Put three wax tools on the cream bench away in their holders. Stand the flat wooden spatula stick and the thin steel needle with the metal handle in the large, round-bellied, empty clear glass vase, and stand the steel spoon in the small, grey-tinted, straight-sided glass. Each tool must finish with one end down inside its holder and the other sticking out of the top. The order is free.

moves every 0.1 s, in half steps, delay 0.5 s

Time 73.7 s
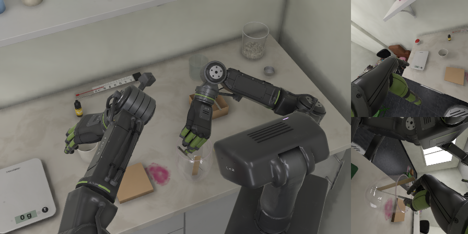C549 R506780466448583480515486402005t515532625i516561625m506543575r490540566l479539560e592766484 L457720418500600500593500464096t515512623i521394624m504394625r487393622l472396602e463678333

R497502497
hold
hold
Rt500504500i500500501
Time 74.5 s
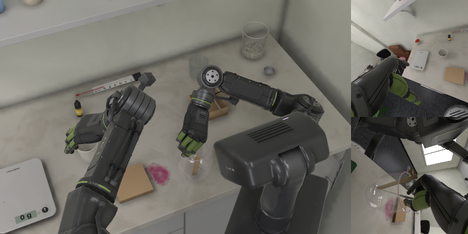C549 R504783465448583480515486402005t515532625i516561625m506543575r490540566l479539560e591766484 L457720418500600500593500464096t515512623i521394624m504394625r487393622l472396602e463678333

Rt500502499i500495499
Rt501506498i501494498m500500499r500500499l500500499
Rt502511496i502490496m500500497r500500497l501500497
hold
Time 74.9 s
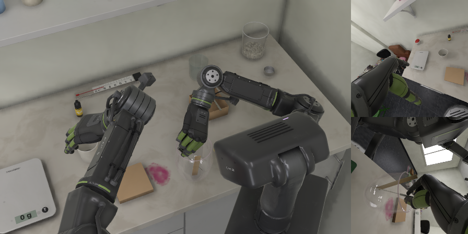C549 R504783465448583480515486402000t515538625i516558626m506543574r490540566l479539560e591766484 L457720418500600500593500464096t515512623i521394624m504394625r487393622l472396602e463678333

Rt501512496m500500497r500500497
Rt501511497i501490497m500500497r500500497l501500497
Rm500500497
Rm500500497r500500497
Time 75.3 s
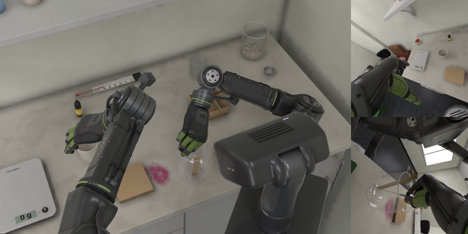C549 R504783465448583480515486402000t515539625i516556626m506543574r490540566l479539559e591766484 L457720418500600500593500464096t515512623i521394624m504394625r487393622l472396602e463678333

Ri502489496m500500497r500500497l500500498
hold
Rm500500497r500501497l500501498
hold
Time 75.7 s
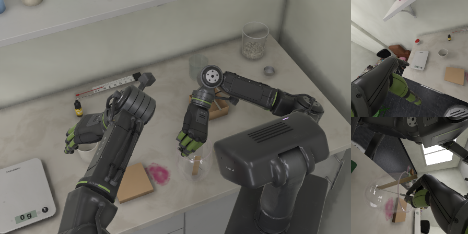C549 R504783465448583480515486402000t515540625i516556626m506544570r490540562l479539556e591766484 L457720418500600500593500464096t515512623i521394624m504394625r487393622l472396602e463678333

Rm500500497l500501499
hold
R503496499501502503500t502511496m500501498r499501499l500501499
R505492498502502505500
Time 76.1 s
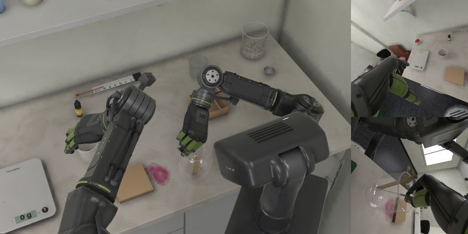C549 R504783465448583480515486402000t515540625i516556626m506544566r490540558l479539553e591766484 L457720418500600500593500464096t515512623i521394624m504394625r487393622l472396602e463678333

R505492498502502505500
R505490498501502507500r500502499l500501499
R505488498500502509500
R505490498502502510500
R503492497502502510500t501508497
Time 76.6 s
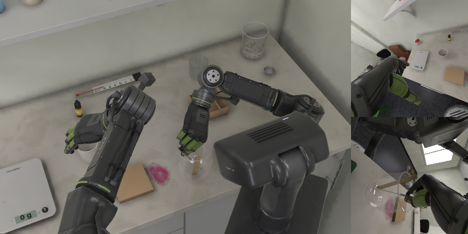C549 R504783466446582481514487402000t515540625i516556626m506545563r490541557l478541551e592767483 L457720418500600500593500464096t515512623i521394624m504394625r487393622l472396602e463678333

R502492496502502510500
R502492496504500511500
R501494498503500512500
R501496498503500512500
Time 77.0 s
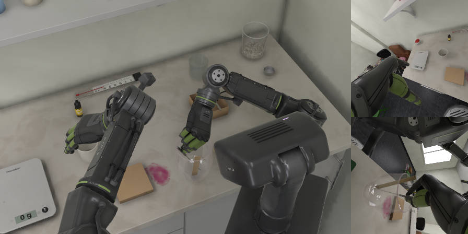C549 R505781466441579482514488402000t515543624i517553625m506545563r490543556l478542551e593769481 L457720418500600500593500464096t515512623i521394624m504394625r487393622l472396602e463678333

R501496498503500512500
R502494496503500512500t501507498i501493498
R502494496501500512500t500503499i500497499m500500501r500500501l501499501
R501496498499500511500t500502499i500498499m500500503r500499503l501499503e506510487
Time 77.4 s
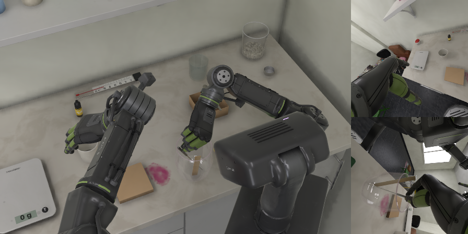C549 R505780466434574485514492401000t515543624i517553625m506545563r490543556l478542550e594773478 L457720417500600500593500464096t515512623i521394624m504394625r487393622l472396602e463678333

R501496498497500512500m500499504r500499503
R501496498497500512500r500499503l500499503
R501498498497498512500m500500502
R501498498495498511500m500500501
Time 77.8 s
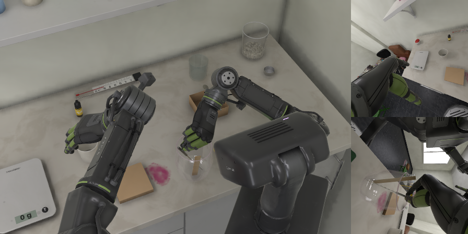C549 R505779466428568486514495401000t515542624i517553625m506545563r490543556l478542550e595776475 L457720418500600500593500464096t515512623i521394624m504394625r487393622l472396602e463678333

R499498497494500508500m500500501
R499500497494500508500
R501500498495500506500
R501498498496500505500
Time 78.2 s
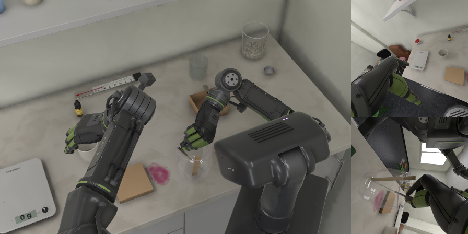C549 R505778466423562484515494401000t515542624i516554625m506544567r490542559l478540554e596779472 L457720418500600500593500464096t515512623i521394624m504394625r487393622l472396602e463678333

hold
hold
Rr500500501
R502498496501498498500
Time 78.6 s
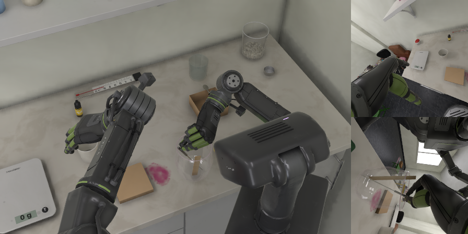C549 R504778466419556481516490402000t515542624i516554625m506544568r490542560l478540554e596782469 L457720418500600500593500464096t515512623i521394624m504394625r487393622l472396602e463678333

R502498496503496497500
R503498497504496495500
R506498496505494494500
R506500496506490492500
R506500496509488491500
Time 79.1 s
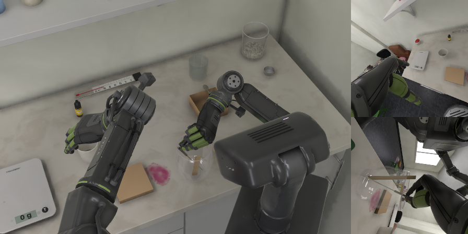C549 R504778466419555480517489402000t515542624i516554625m506544568r490542561l478540555e595783469 L457720418500600500593500464096t515512623i521394624m504394625r487393622l472396602e463678333

R508502497510490489500
R508502497510492489500
R505502498508492488500i501497499
R505504498506494487500
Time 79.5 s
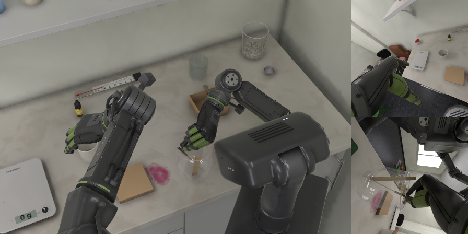C549 R505779466422558479520492402000t515542624i516554625m506544568r490542561l478540555e595781471 L457720418500600500593500464096t515512623i521394624m504394625r487393622l472396602e463678333

R503504497507496485500
R503504497507498485500t500503499
R503506497504500486500
R504506495504500486500
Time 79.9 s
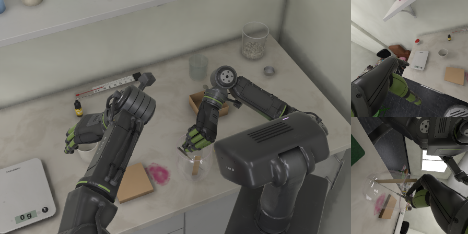C549 R507780466429567477527496404000t515542624i516554625m506544568r490542561l478540555e594776476 L457720418500600500593500464096t515512623i521394624m504394625r487393622l472396602e463678333

R503506497504500486500e499474517
R503508497504498486500
R503508497504498486500
R503506497506500487500
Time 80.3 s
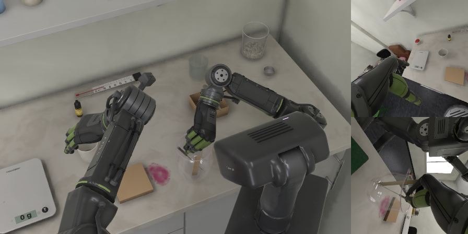C549 R507782466436574479529497404000t515542624i517554625m506544568r490542561l478540555e593772479 L457720418500600500593500464096t515512623i521394624m504394625r487393622l472396602e463678333

R503506497505500489500
R503504497502500492500
R501502498503500495500
R499500497502500496500
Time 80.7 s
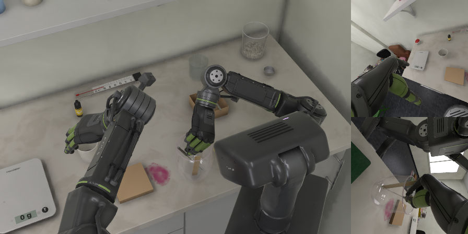C549 R508784466444581480529497404000t515542624i517554625m506544568r490542561l478540555e593767483 L457720418500600500593500464096t515512623i521394624m504394625r487393622l472396602e463678333

R497498497
R497500497
R497500497
R495498496499500502500
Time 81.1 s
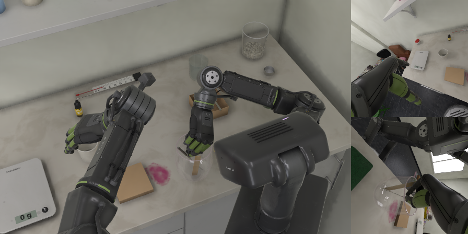C549 R509786466451585483529497404000t515542624i517554625m506544568r490542561l478540555e591764485 L457720418500600500593500464096t515512623i521394624m504394625r487393622l472396602e463678333

R495494496500500504500
R497494497500500504500
R497494497498500504500
R497494497498500504500t501506498i501495498
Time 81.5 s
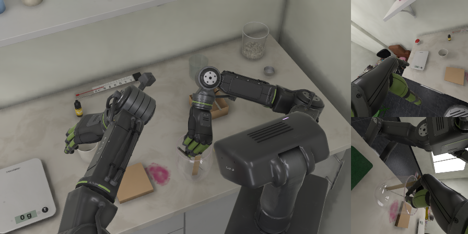C549 R508786466452586483529497404000t515542624i517554625m506544568r490542561l478540555e591763486 L457720418500600500593500464096t515512623i521394624m504394625r487393622l472396602e463678333

R497494497500500504500t500504499i500496499r500500499
R497494497500500504500
R497496497498500504500
R497496497498500504500
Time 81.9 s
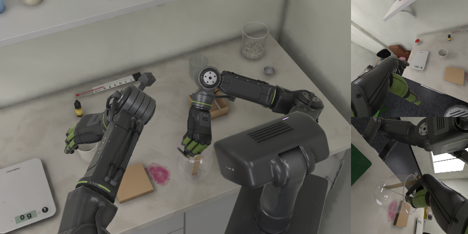C549 R507786466450585482529497404000t515542624i517554625m506544568r490542561l478540555e590763486 L457720418500600500593500464096t515512623i521394624m504394625r487393622l472396602e463678333

R497496497498500504500
R499494497500500504500
R499494497
R499496497498500504500
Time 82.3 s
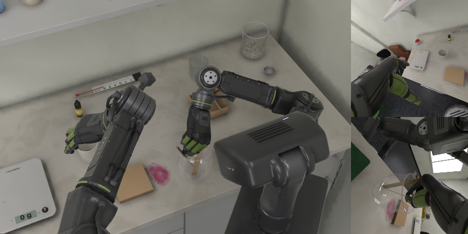C549 R506785465447583481529497404000t515542624i516553625m506544568r490542560l478540555e590764485 L457720418500600500593500464096t515512623i521394624m504394625r487393622l472396602e463678333

R497496497r500500501
R497496497498500504500
R500494496500500504500
hold
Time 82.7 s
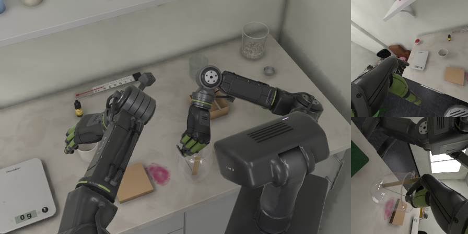C549 R505784465445581481529498404000t515542624i516553625m506544568r490542560l478540555e590765485 L457720418500600500593500464096t515512623i521394624m504394625r487393622l472396602e463678333

hold
Rt501504499
hold
R500496500
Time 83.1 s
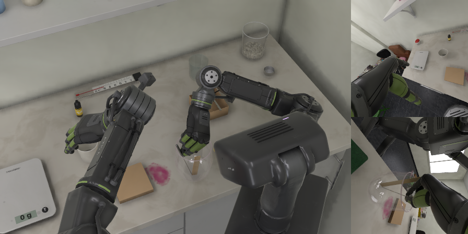C549 R505784465443580480529497404000t515542624i516553625m506544568r490542561l478540555e590766485 L457720418500600500593500464096t515512623i521394624m504394625r487393622l472396602e463678333

hold
R501496498
R501496498
R500494500
hold
R501496498r500500499
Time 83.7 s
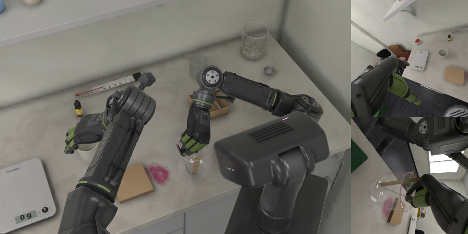C549 R505783465442579480529497404000t515542624i516553625m506544568r490542561l478540555e590767484 L457720418500600500593500464096t515512623i521394624m504394625r487393622l472396602e463678333

R501496498
Rt501505499
hold
Ri501495498m500500499
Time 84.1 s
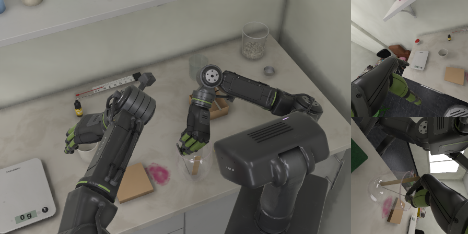C549 R504783466442579480529497404000t515542624i516553625m506544568r490542561l478540555e590766484 L457720418500600500593500464096t515512623i521394624m504394625r487393622l472396602e463678333

hold
Rt501505498r500500499l501501499
Rt501507498i501494498m500500499
R500498496498496499500t501507497i501493497m500500498r500501498l500501498
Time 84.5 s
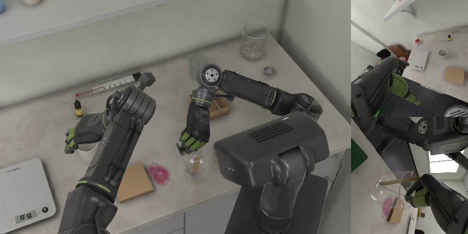C549 R504783466442579480529497404000t515542624i516554625m506544568r490542560l478540555e590766485 L457720418500600500593500464096t515512623i521394624m504394625r487393622l472396602e463678333

R500498496496492498500t501508497i501492497m500501497r500501498
R500498496495488497500r500501498l500501498
R500498496495486497500t501506498i501493498
R499498497495486497500t501505499i501495499
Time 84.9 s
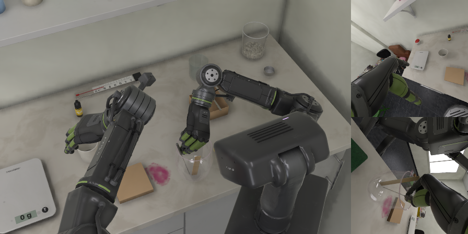C549 R504783466442579480529497404000t515542624i517553625m506544567r490542560l478540554e590766485 L457720418500600500593500464096t515512623i521394624m504394625r487393622l472396602e463678333

R502496496495486497500t501504499i501496499m500499501r500500501l500499501
R502496496495486497500t501504499m500499502r500499502l500499502e483486512
R500498496493484497500m500499503
R500498496493486497500r500499502l501499502
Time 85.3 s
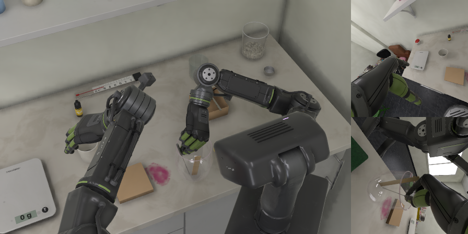C549 R504783465445579474536494407000t515543624i516553625m506545564r490543557l478542552e587764487 L457720418500600500593500464096t515512623i521394624m504394625r487393622l472396602e463678333

R500498496495486497500t500505498i500495498
R502498496495486497500t501506498i501494498r499500500
R502496496495486497500t501507498i501493498m500500499l500501499
R501496494495486496500t501508498m500501498r500501498e479496508
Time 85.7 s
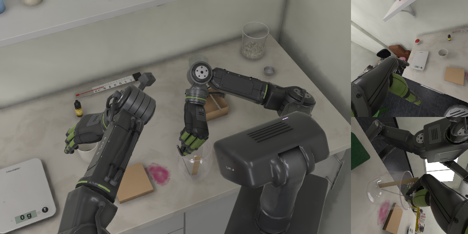C549 R504782465449579466544490411000t515542624i517554625m507544565r490542558l478541553e585762489 L457720418500600500593500464096t515512623i521394624m504394625r487393622l472396602e463678333

R501498494495486496500t501508497i501492497r500501498l500501498
R500498496495486496500t500504499i500496499e477496507
R501498494495486496500m500500501r500500501l500499500
R502496496497486497500m500499502l501499501e478496505
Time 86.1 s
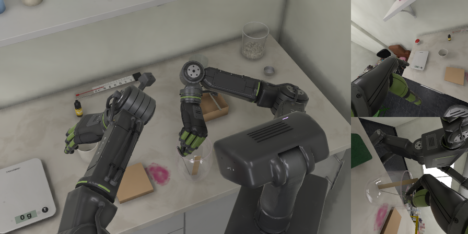C549 R504783464455578457553484417000t515542624i516553625m506544567r490541560l479540554e580762490 L457720418500600500593500464096t515512623i521394624m504394625r487393622l472396602e463678333

R503498495498486499500t501504498r500499502l501499502
R503498495500486500500e482496505
R503498495500486500500m500500501l500500501
R503496495502486501500t501507498i501494498e480496504
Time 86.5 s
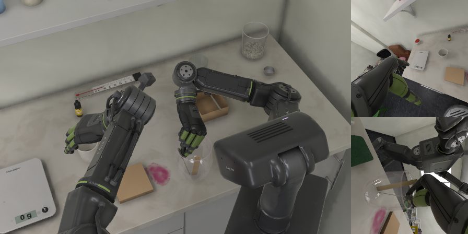C549 R504782463464578448562479425000t515542624i516554626m506545565r490542558l478541552e574761492 L457720418500600500593500464096t515512623i521394624m504394625r487393622l472396602e463678333

R501498494502486501500t501509497i502491497m500500499r500500499l500501499e483494503
R503498495500486500500t501510497m500500497r500501498l500501498e482490505
R503496495500486500500r500501497e484488506
R503496497500490500500m500501497l500501498
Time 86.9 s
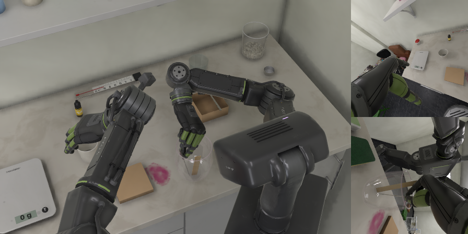C549 R505783463470577444569477431000t515542624i516553626m506544567r490542560l479540554e571761493 L457720418500600500593500464096t515512623i521394624m504394625r487393622l472396602e463678333

Rr500501498
R502498496500498500500
Rl500500499
Rm500500499
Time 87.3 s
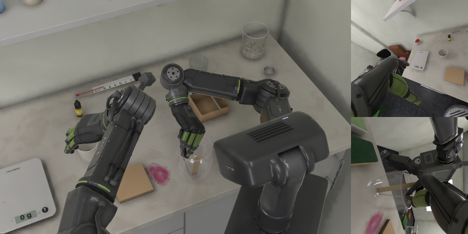C549 R505782462477577441577477440000t515543624i517553626m507544566r490542559l478541553e566759494 L457720418500600500593500464096t515512623i521394624m504394625r487393622l472396602e463678333

Rt501504499i500495498
Ri500496499m500500502r500499501l501499502
Rm500499503r500499502
Rt501504498m500499504r500499503l501499503e503492503
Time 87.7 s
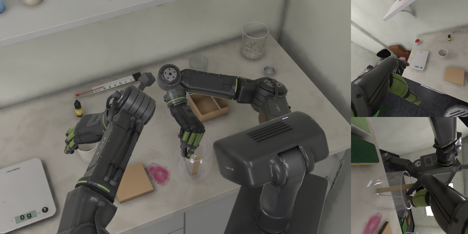C549 R506782462479577440579477443000t515543624i517553626m507545563r490543557l478542551e566759494 L457720418500600500593500464096t515512623i521394624m504394625r487393622l472396602e463678333

R503498495501496503500i501496498
R503496495503494503500m500500502e497492503
R503496495503492503500r500500501l500500501e496488505
R504496495503492503500
R505498494501492503500e497494503
